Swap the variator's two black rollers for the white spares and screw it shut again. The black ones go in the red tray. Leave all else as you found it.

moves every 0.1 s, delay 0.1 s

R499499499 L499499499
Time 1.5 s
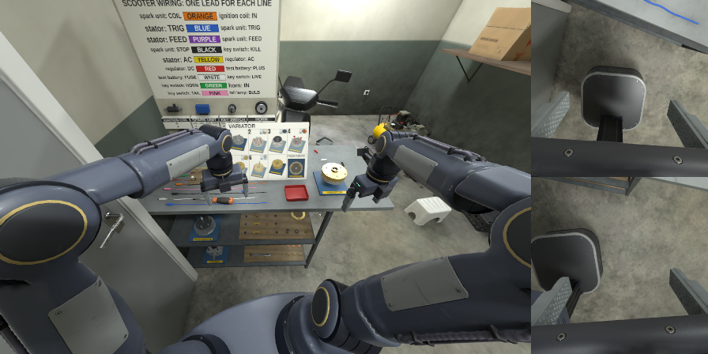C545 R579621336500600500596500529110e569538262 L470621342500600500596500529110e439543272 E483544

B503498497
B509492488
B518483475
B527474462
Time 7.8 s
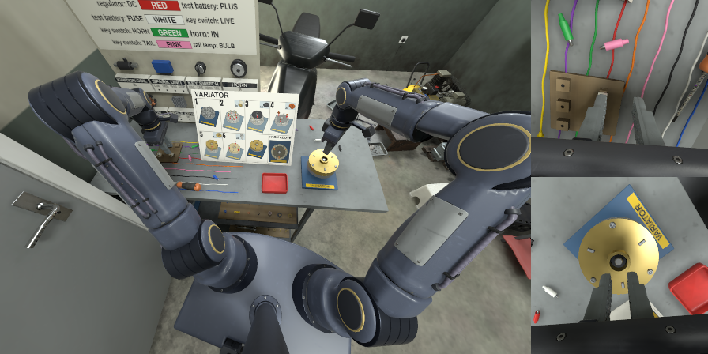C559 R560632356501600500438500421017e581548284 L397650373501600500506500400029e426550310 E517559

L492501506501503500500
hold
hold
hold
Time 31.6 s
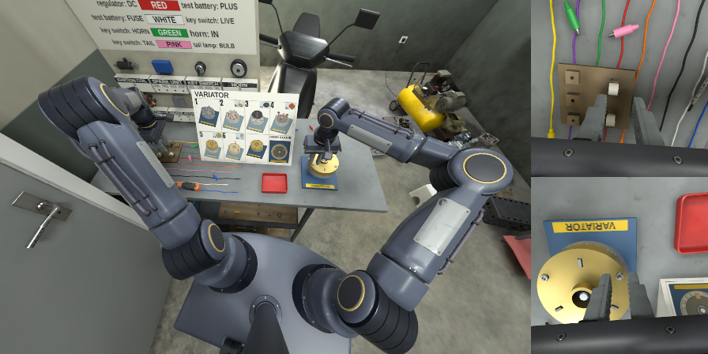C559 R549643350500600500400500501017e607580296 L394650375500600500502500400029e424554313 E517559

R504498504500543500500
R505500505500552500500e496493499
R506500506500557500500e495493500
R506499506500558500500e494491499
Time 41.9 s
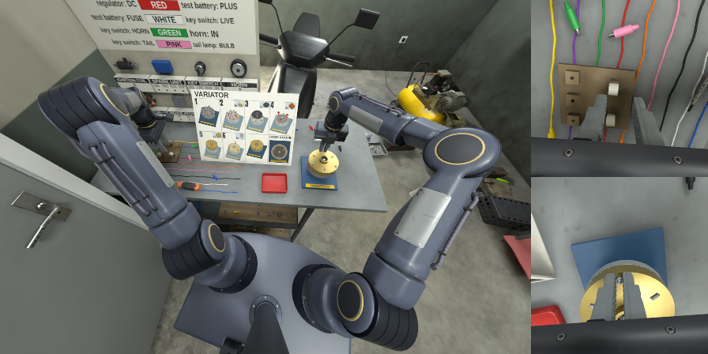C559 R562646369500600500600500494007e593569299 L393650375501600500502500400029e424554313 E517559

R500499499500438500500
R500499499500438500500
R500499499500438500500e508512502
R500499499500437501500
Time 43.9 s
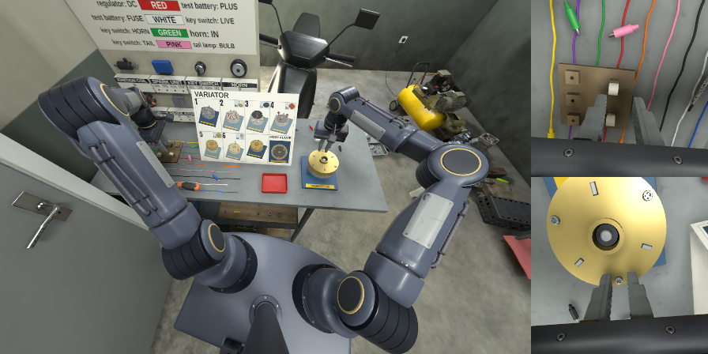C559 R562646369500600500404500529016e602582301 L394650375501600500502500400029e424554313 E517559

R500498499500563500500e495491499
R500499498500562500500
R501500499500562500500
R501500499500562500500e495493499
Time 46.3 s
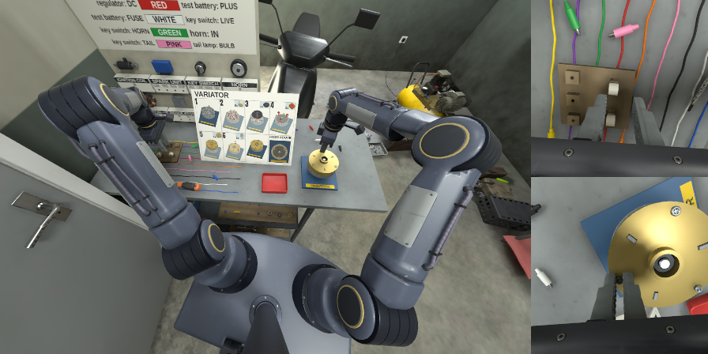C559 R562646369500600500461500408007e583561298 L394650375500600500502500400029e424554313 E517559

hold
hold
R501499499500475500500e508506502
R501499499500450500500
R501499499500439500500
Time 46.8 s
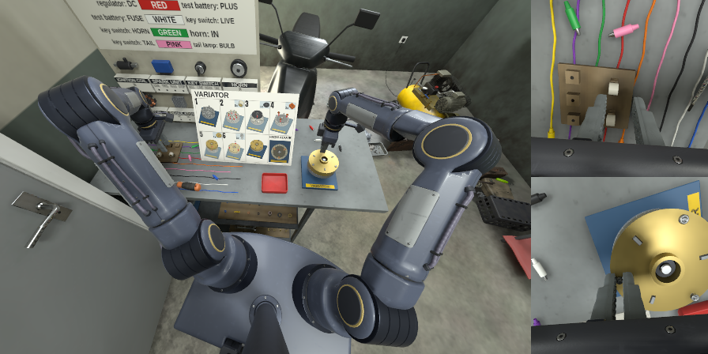C559 R562646369501600500484500401007e584561298 L394650375501600500502500400029e424554313 E517559

R501499499500439500500e513511503
R501499499500438500500
R501499499500438500500
R500499499500438500500
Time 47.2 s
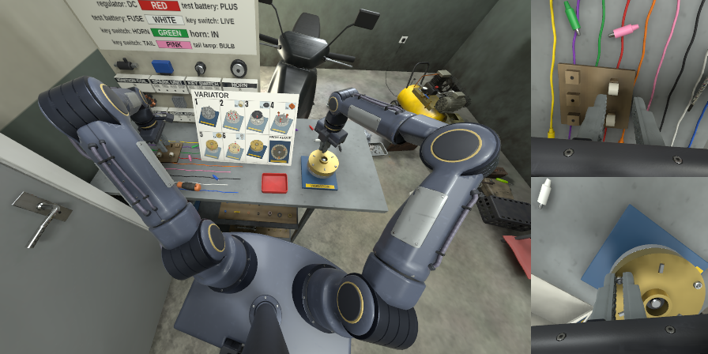C559 R562646369500600500558500418007e590565298 L394651375501600500502500400029e424554313 E517559

R500499499500438500500e511513503
R500499499500438500500
R500499499500438500500
R500499499500438500500
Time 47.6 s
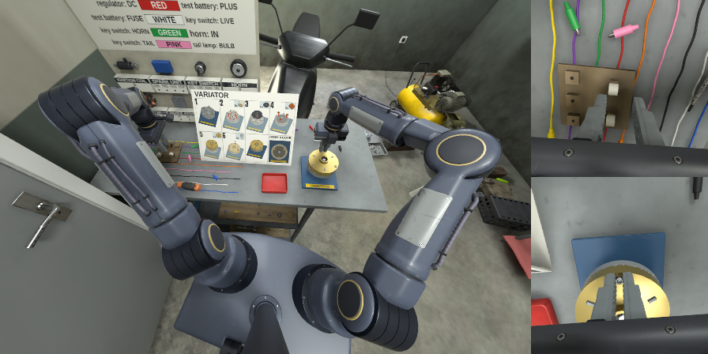C559 R562646368500600500600500506007e594569299 L393650375501600500502500400029e424554313 E517559

R500499499500438500500e508512503
R500499499500438500500
R500499499500437500500
R500499499500438500500e507513503
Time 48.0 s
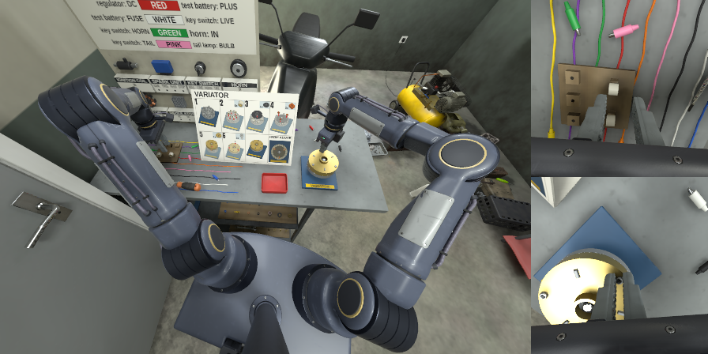C559 R562646368500600500566500575007e597574300 L393650375500600500502500400029e424554313 E517559

R500499499500439500500
R500499499500437500500
R500499499500437500500e505511503
R500499499500438500500
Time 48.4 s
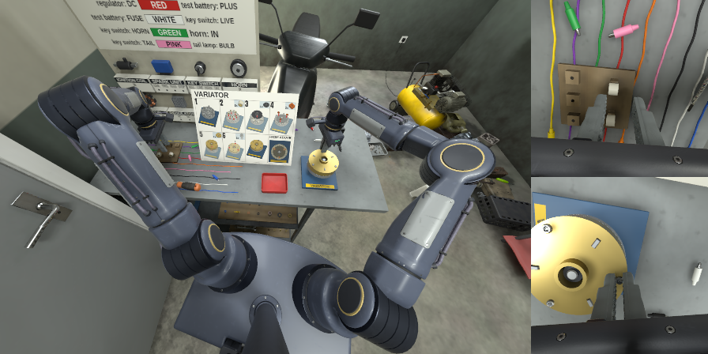C559 R562646369501600500472500596007e600578300 L393650375500600500502500400029e424554313 E517559

R500499499500438501500
R500499499500437501500e505512503
R500499498500441500510
R500499498500463500509
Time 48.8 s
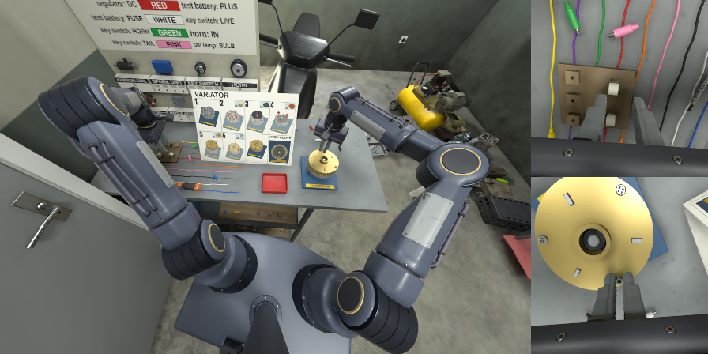C559 R562646369500600500407500538007e602582301 L393650375500600500502500400029e424554313 E517559

hold
hold
hold
R501499499500500500500
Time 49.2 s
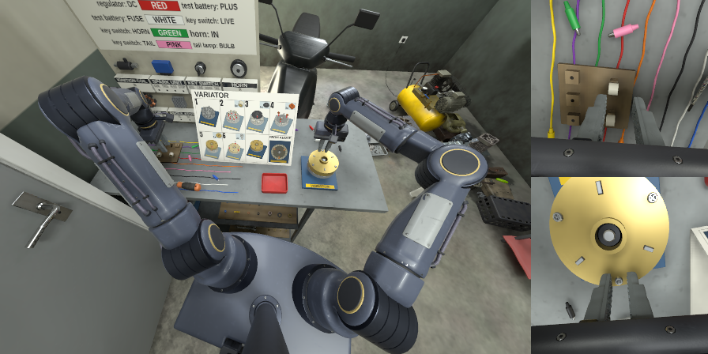C559 R562646368500600500401500517016e603583301 L393651375501600500502500400029e424554313 E517559

R501499499500504500500
R501499499500525500500
R501498499500548500500e497496500
R500498499500559500500
R500498499500562500500
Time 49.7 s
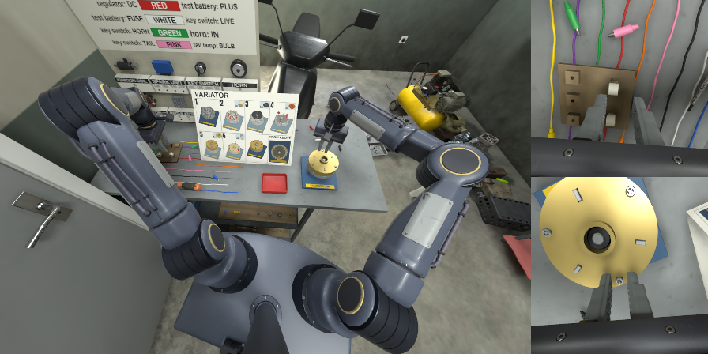C559 R562646369500600500413500549016e602582301 L394651375501600500502500400029e424554313 E517559

R501499499501562500500e496491498
R501499498501563500500
R501500498500562500500
R500499499500563500500e493492500
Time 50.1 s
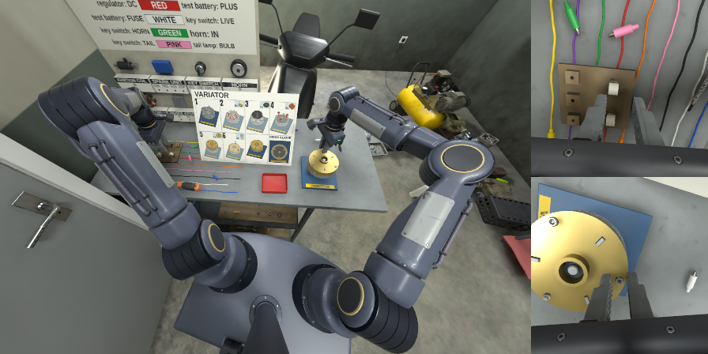C559 R562646368500600500483500599016e600578300 L394650375500600500502500400029e424554313 E517559

R500499499500563500500
R501499499500563500500
R501499499500562500500
R501500498500563500500e493492499
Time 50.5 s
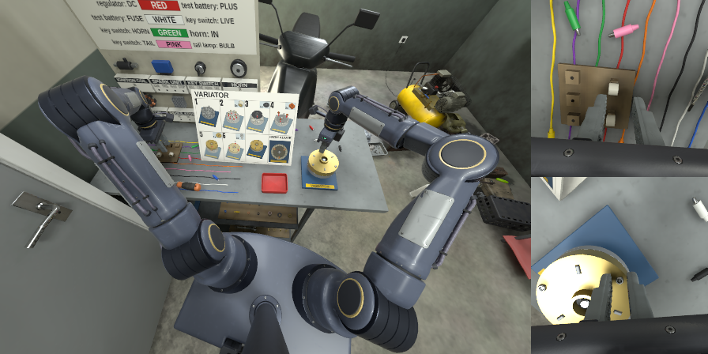C559 R562646369500600500566500575016e597573300 L394650375500600500502500400029e424554313 E517559

R500499499501563500500
R500499498501563500500
R500499499501563500500e491491499
R501499499500561501500
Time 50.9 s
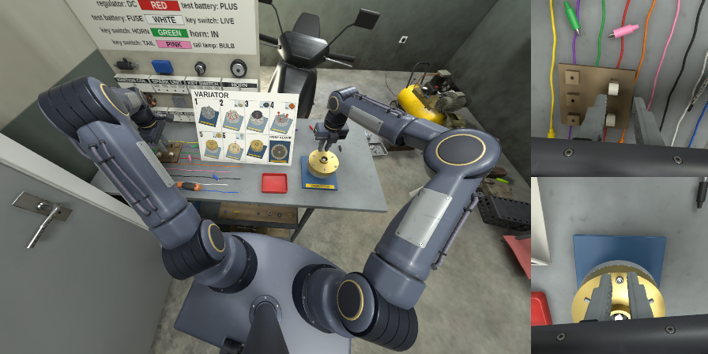C559 R562646369501600500600499493016e593569299 L393650375500600500502500400029e424554313 E517559

R501500499500562501500
R501499499500562500500
R500500498500563500500e490493500
R501500499501562500500
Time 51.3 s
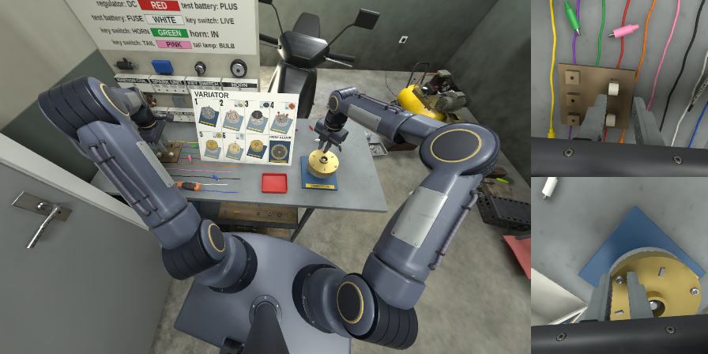C559 R562646369500600500557500418016e589565298 L394650375500600500502500400029e424554313 E517559

R502501498500563500500
R500500499500558500484
R500500499500538500500
R501499499501516500500
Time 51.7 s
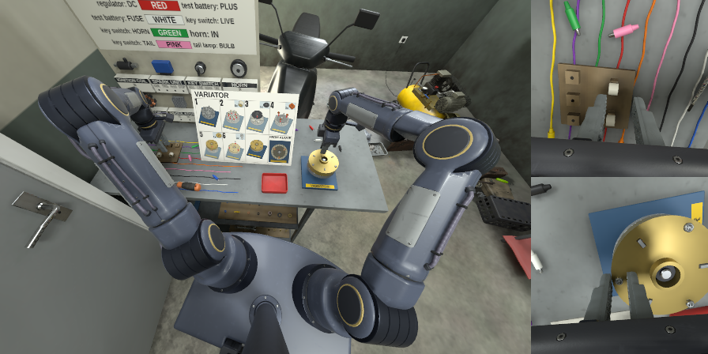C559 R562646369500600499474500403016e584562298 L394650375500600500502500400029e424554313 E517559

hold
hold
hold
R501499498500474500500e508507502
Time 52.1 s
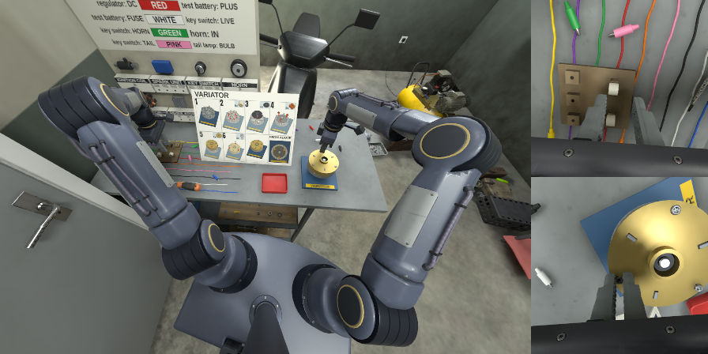C559 R562646369500600500461500408008e584561298 L394650375501600500502500400029e424554313 E517559

R501499498500450500500
R501499498500439500500
R501499499500438500500
R501499499500438500500e512512504
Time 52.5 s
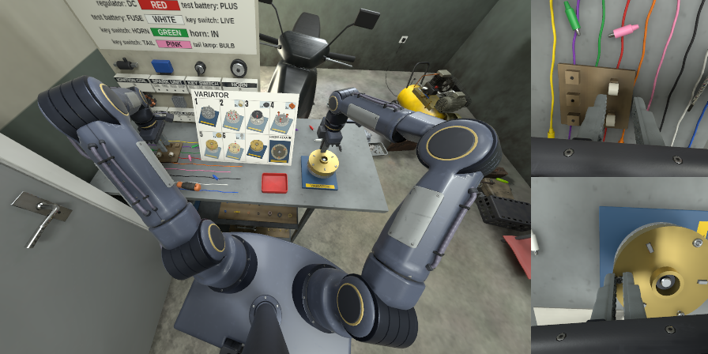C559 R562646368500600500517500402007e587563298 L394650375501600500502500400029e424554313 E517559

R501499499500438500500
R501499499500439500500
R501499500500437500500e510512503
R501499500500437500500
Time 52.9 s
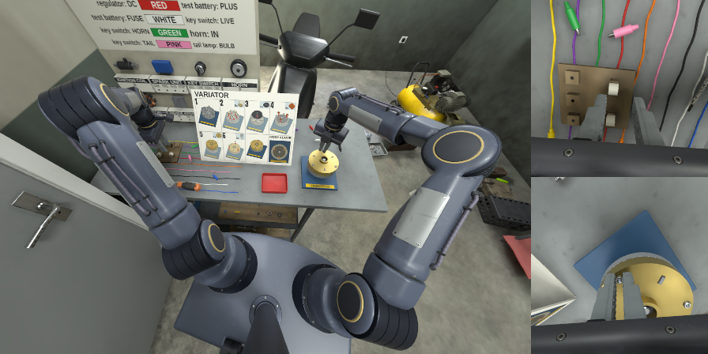C559 R562646368500600500587500451007e592567299 L394650375501600500502500400029e424554313 E517559

R501499500501438500500
R500499500501437500500e509512502
R500499500501438500500
R500499500500438500500
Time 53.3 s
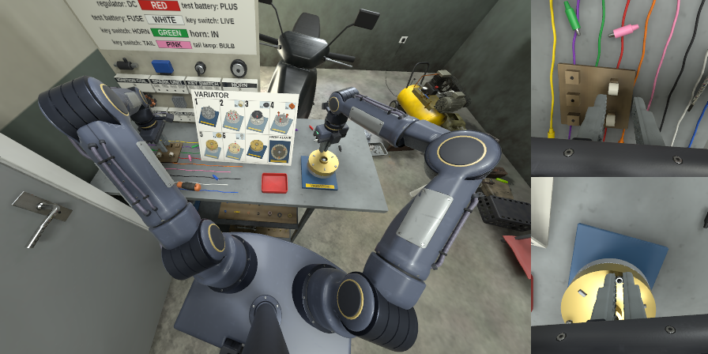C559 R562646368500600500592500539007e596572299 L394650376501600500502500400029e424554313 E517559

R500499500500438500500
R499499499500438501500e508513503
R499499499500437501500
R499499499500437501500
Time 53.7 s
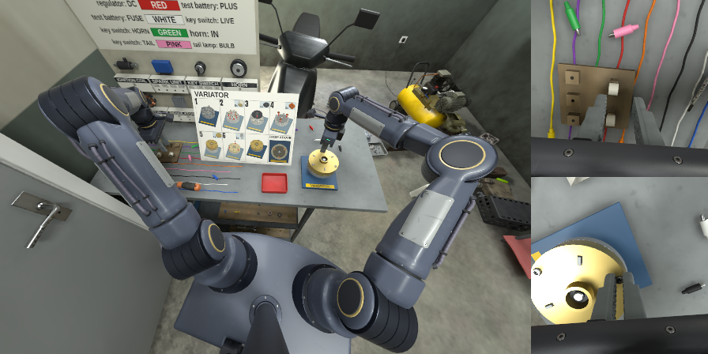C559 R562646369501600500528500596007e599576300 L394650376500600500502500400029e424554313 E517559

R499499499500437500500e505511502
R499499499500437500500
R499499498500438501500
R500500498500438501500e505512503
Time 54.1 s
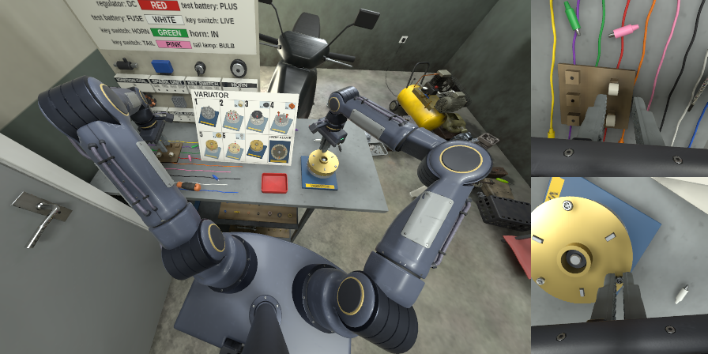C559 R562646369501600500442501581007e601580301 L393650375500600500502500400029e424554313 E517559

R500500498500441500500
R500500498500463500500
R500499498500485500500
hold
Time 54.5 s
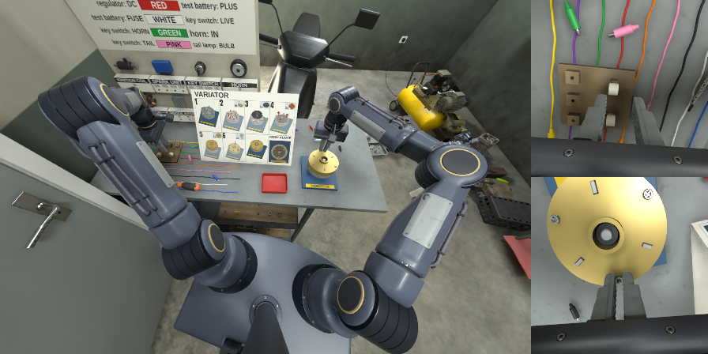C559 R562646369501600500402500519007e603583301 L393650375500600500502500400029e424554313 E517559

hold
R500500498499500501510
hold
R500500498500501500500
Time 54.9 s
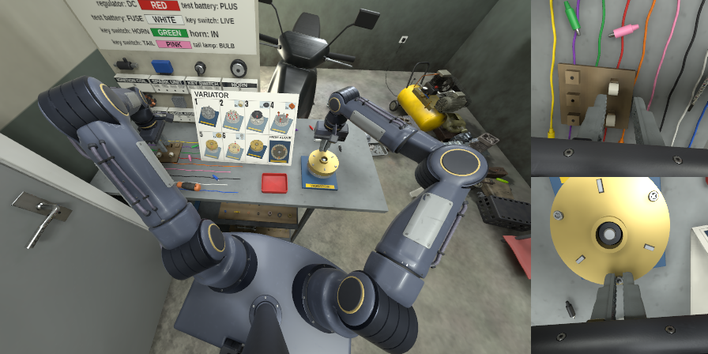C559 R562646369500600500401500516007e603583301 L393650375500600500502500400029e424554313 E517559

R500499498
R501498499
R501492499500502500500
R501487498500506500500
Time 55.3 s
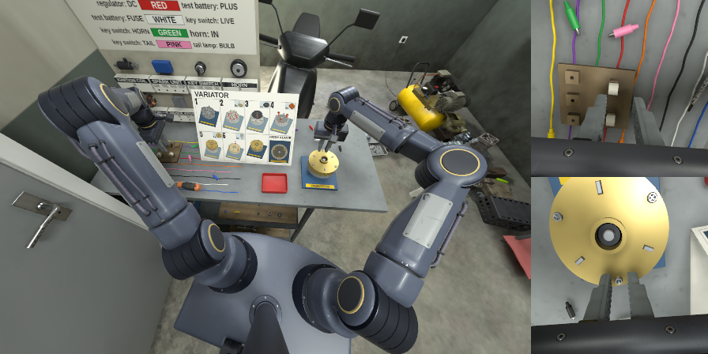C559 R562646369500600500401500517017e603583301 L393650375501600500502500400029e424554313 E517559

R502488496500517500500
R503495494500530500500e502496497
R503498493500543500500e503495495
R504500492500553501500e502491494
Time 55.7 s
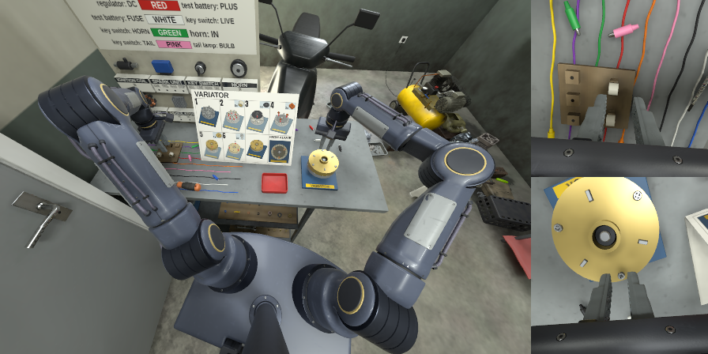C559 R562642368500600500408500539017e603581300 L394650375501600500502500400029e424554313 E517559

R505499491500558500500e501488492
R505499491500559500500e500488492
R504499491500560500500e500488492
R504499491500559500500e499487492
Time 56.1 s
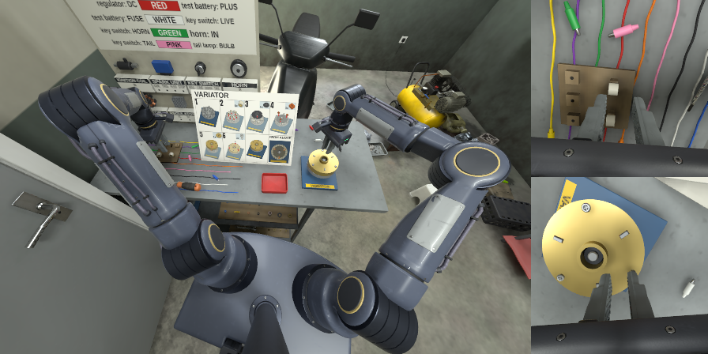C559 R564642365500600500455500589017e603576297 L393651375501600500502500400029e424554313 E517559

R505499491500560500500e498486492
R505500491500560500500e497486492
R504499491500559500500e497487492
R504499491500559500500e496486492
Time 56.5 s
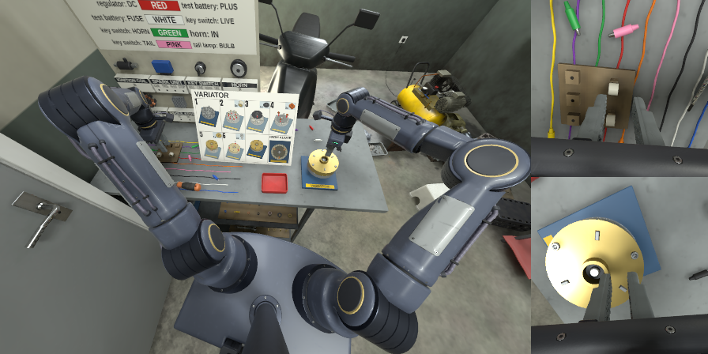C559 R566642361500600500547500588017e603570293 L393650375500600500502500400029e424554313 E517559

R504499490500560500500e495486492
R505499491500560500500e495486492
R505499491500560500500e494487492
R504499491500559500500e493487492
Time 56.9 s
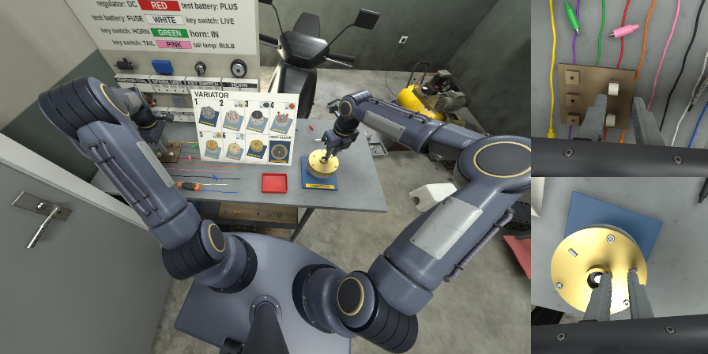C559 R567642358500600500595500532017e601564290 L394651375500600500502500400029e424554313 E517559

R504499491500558500500e493487492
R505499491500560500500e492486492
R505500491501560500500e492487492
R505500490500559500500
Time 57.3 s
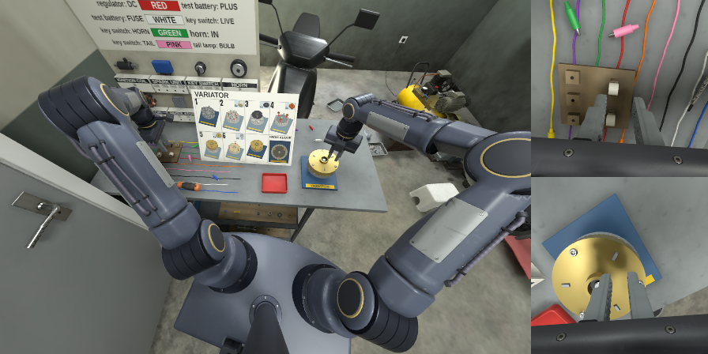C559 R569642355500600500580500440017e597558286 L393650376500600500502500400029e424554313 E517559

R504499490500560500500
R504499491500560500500
R504499491501559500500
R504499492501555500500e493491494
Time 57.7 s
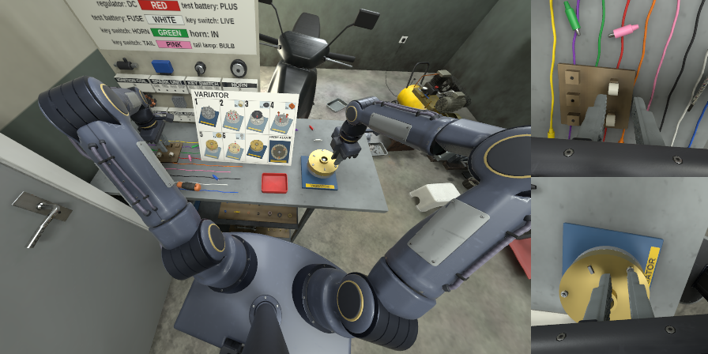C559 R570642352500600500518499402017e593552283 L394650376500600500502500400029e424554313 E517559

R504500493500546500500
R504503494500534501500
R502508496500520500500
R501512497500509500500
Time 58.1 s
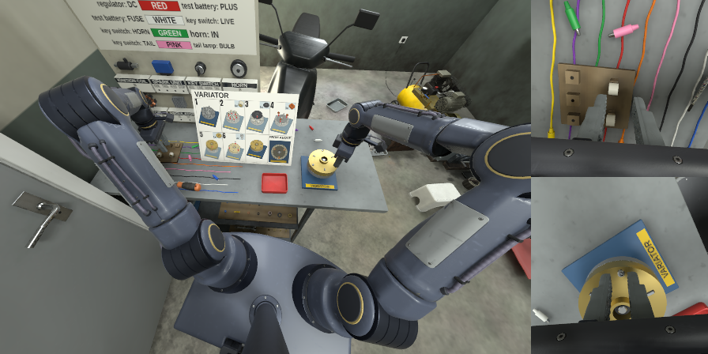C559 R572643349500600500444500417017e590549281 L394651376500600500502500400029e424554313 E517559

R500510499
R501504499500500500483
hold
hold
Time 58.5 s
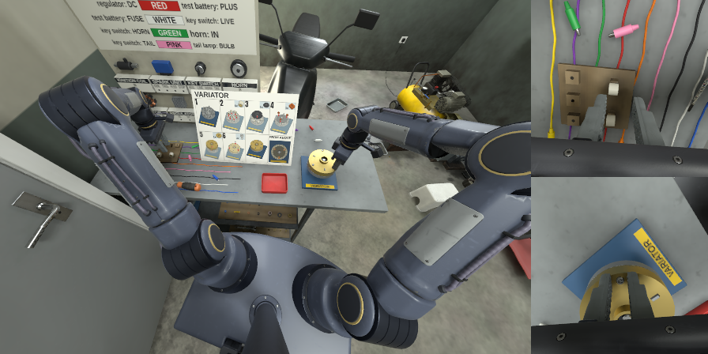C559 R572647349500600500437500422017e590550282 L394651376500600500502500400029e424554313 E517559

hold
hold
hold
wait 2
R501500499501475500500
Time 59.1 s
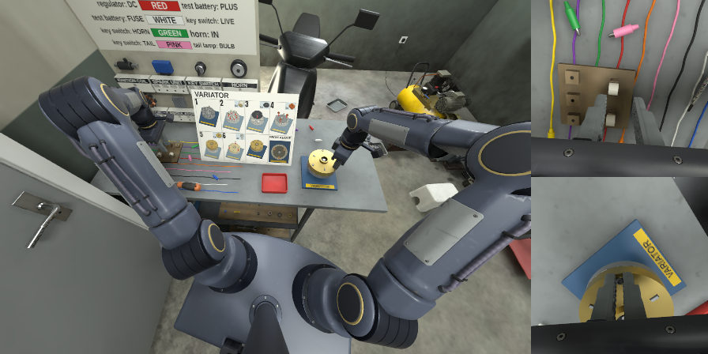C559 R572647348500600499438500422007e590550282 L394651376500600500502500400029e424554314 E517559

R501500499501450500500
R501500499500438500500e516510500
R501500499500437500500
R501500499500438500500
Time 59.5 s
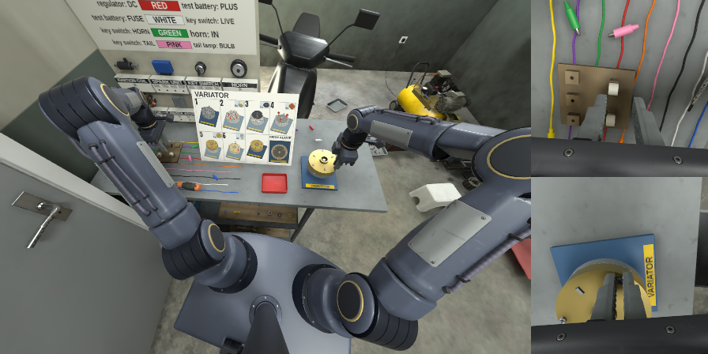C559 R572646349500600500500500400007e593552282 L394651376501600500502500400029e424554314 E517559

R501500499500438500500
R501500499500437500500e515512502
R501500499500438500500
R501500499500438500500
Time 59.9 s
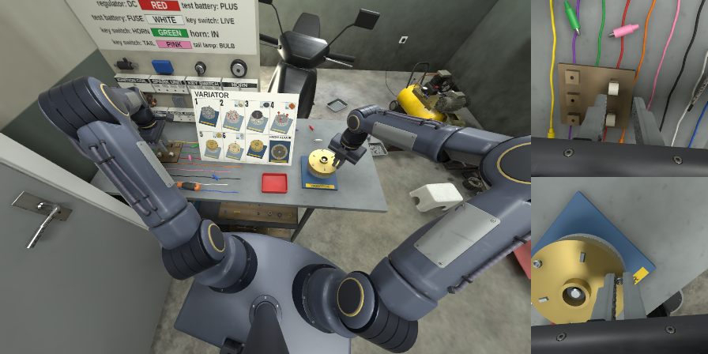C559 R572646349500600500571500430007e599556282 L394650376501600500502500400029e424554313 E517559

R501500498500438500500e514513502
R501499498500437500500
R501499498500437500500
R501499498500437500500e512514503
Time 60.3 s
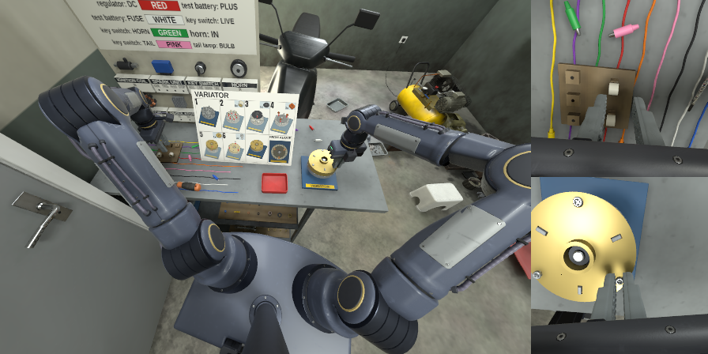C559 R572646348500600500597500522007e605561282 L394651375501600500502500400029e424554313 E517559

R501499498500437499500
R501499499500437499500
R502499499500438500500e511516503
R502499499500438500500
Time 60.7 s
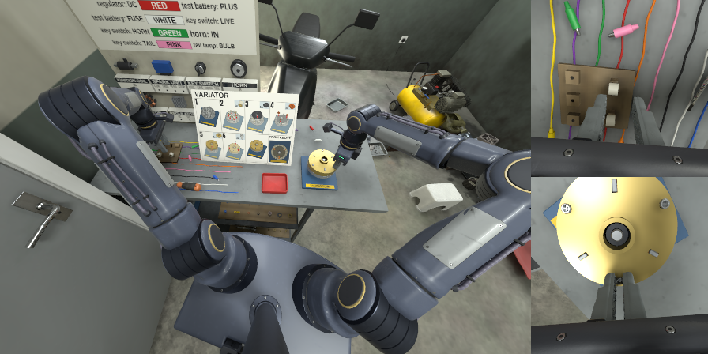C559 R572646349500600500543500590007e609566283 L394651375501600500502500400029e424554313 E517559

R502499499500437500500
R502499499500437500500e509515503
R502499499501438500500
R502499499501437500500e509516503
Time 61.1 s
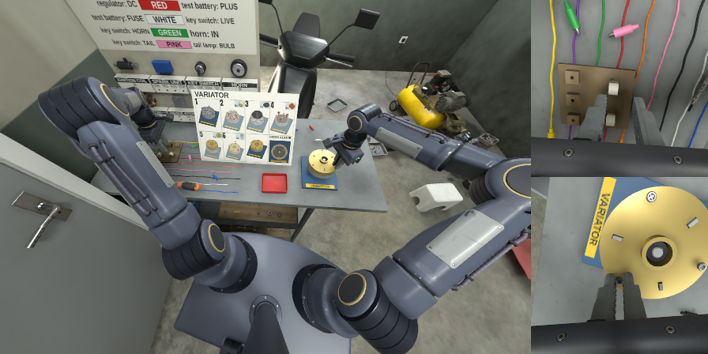C559 R572646348499600499456500590007e614572284 L394650376501600500502500400029e424554313 E517559

R502499499501442499510
R502499499500463499509
R501499499500485500500
hold
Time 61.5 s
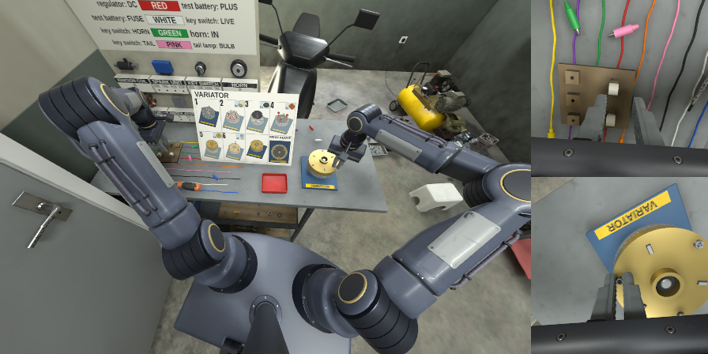C559 R572646348500600500410500543009e616577285 L394651376501600500502500400029e424554313 E517559

hold
hold
R500500499500505500500
R501499499500524500500
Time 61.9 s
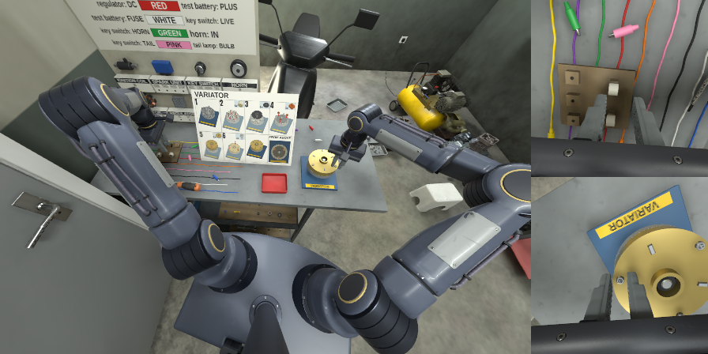C559 R572646348500600500410500543016e616577285 L393651376500600500502500400029e424554313 E517559

R501498499500545500500e495491499
R500497499501556500500
R500499499500559500500e492488499
R500499499500559500500
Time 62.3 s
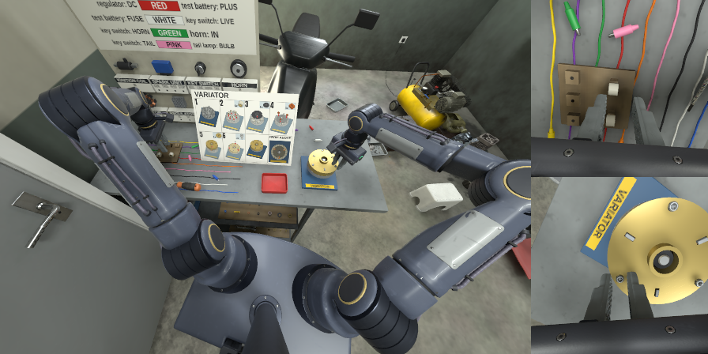C559 R572646349500600500453500588016e615573284 L393651376500600500502500400029e424554313 E517559

R500500499500559500500e492489499
R500499499500559500500
R500499498500560500500
R501499499500559500500e491489499
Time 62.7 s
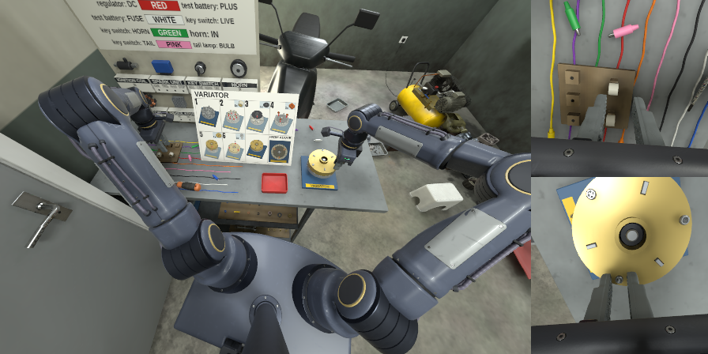C559 R572646349500600500536500593016e611568283 L393650376500600500502500400029e424554313 E517559

R500500499500559500500
R501500499500559500500
R500499499500560500500
R501499498500560500500e490490499
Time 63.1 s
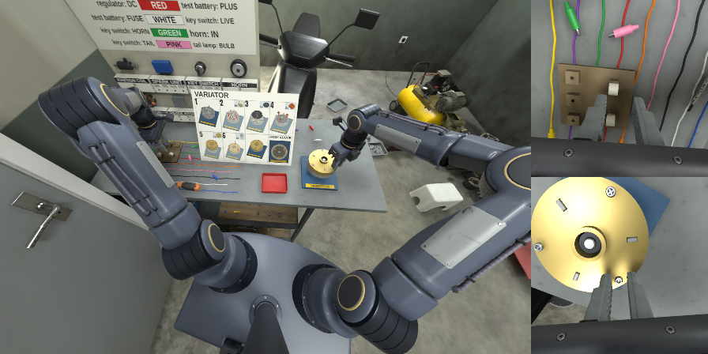C559 R572646349500600500594500535016e606562283 L393650376500600500502500400029e424554313 E517559

R500499499500560500500
R501499499500558500500
R500499499501558500500e489491500
R500500498500558500500
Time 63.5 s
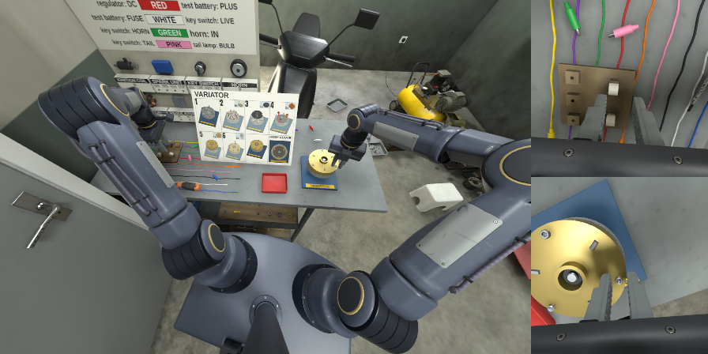C559 R572646349500600500588500452016e601557282 L394650376500600500502500400029e424554313 E517559

R501500499500559500500
R501499499500558500500
R500500499501558500500e489493500
R500501499501558500500
